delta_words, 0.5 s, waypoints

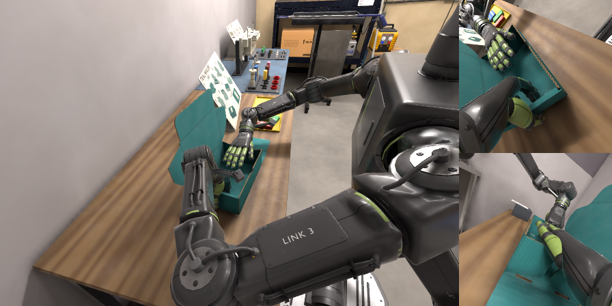R 34 574 609, -2 85 -53, -35 -50 -79, 29, tips 54 105 74, 26 143 97, 4 154 102, -18 145 97, -40 123 85. L -60 564 445, -11 97 -22, -39 -25 -89, 33, tips 15 -23 125, 24 -72 125, 6 -70 125, -10 -40 66, -21 -39 59. Base. Camera 592, -3 63 77, 100 5 0

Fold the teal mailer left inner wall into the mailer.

R right 1 down 3 tipaway 0 open 2t503498501m500500500r500499500l500500500 L left 3 up 1 near 8 tipaway 0 close 26t501486497i499507499m500508497r500500497l500500498 B500500500
